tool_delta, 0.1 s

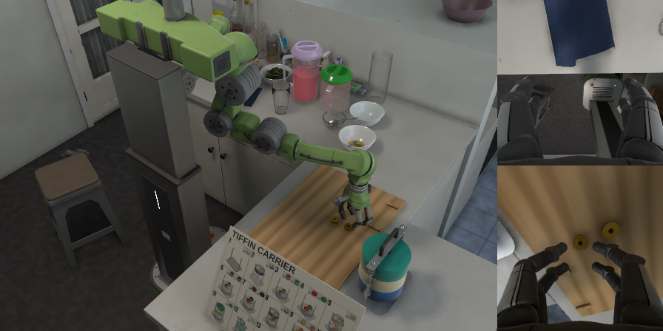R 298 1203 1077, 0 100 0, -48 1 88, 37, tips 18 -27 146, 18 27 147, -18 27 146, -18 -27 146. L -161 1102 1852, 0 100 0, 75 0 -66, 126, tips 18 74 147, 18 -74 147, -18 -74 147, -18 74 147. Base. Camera 1253, -3 66 75, 100 5 0

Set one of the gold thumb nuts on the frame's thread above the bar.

R499500508500500500501t500500500i500500500m500501500r500500500 L500500500 B500500500
